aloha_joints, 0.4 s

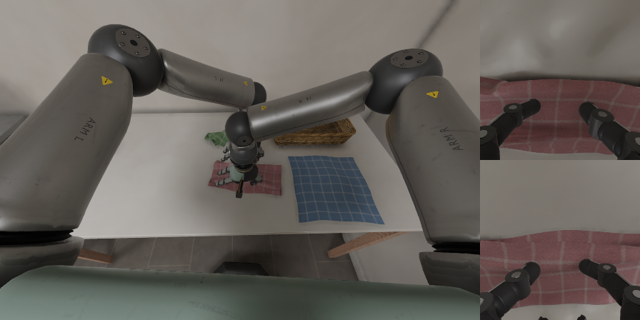R joints 102 7 -111 109 -71 -5 104, 458 0 54, 17 -3 -98, 7 100 -2, 40, tips 0 -30 145, 23 103 129, 0 28 146, -23 101 131. L joints 108 -3 -130 76 -53 29 -103, 569 -11 54, -5 -1 -100, -8 -100 2, 39, tips 0 29 145, 23 -102 129, 0 -28 147, -23 -102 129. Torso joints 693. Base. Camera 131 3 612, 61 3 -79, 4 -100 0
[1.882, -0.049, -2.269, 1.328, -0.926, 0.509, -1.796, 0.31, 0.000, 0.029, 0.145, 0.023, -0.102, 0.129, 0.000, -0.028, 0.147, -0.023, -0.102, 0.129, 1.775, 0.126, -1.945, 1.898, -1.243, -0.083, 1.817, 0.31, 0.000, -0.030, 0.145, 0.023, 0.103, 0.129, 0.000, 0.028, 0.146, -0.023, 0.101, 0.131, 0.693, 0.000, 0.000, 0.000]

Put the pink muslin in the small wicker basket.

[1.857, -0.051, -2.271, 1.313, -0.926, 0.494, -1.806, 0.31, 0.000, 0.028, 0.145, 0.023, -0.103, 0.129, 0.000, -0.028, 0.147, -0.023, -0.103, 0.129, 1.757, 0.122, -1.960, 1.886, -1.232, -0.110, 1.810, 0.32, 0.000, -0.030, 0.145, 0.023, 0.103, 0.129, 0.000, 0.028, 0.146, -0.023, 0.104, 0.128, 0.692, 0.000, 0.000, 0.000]
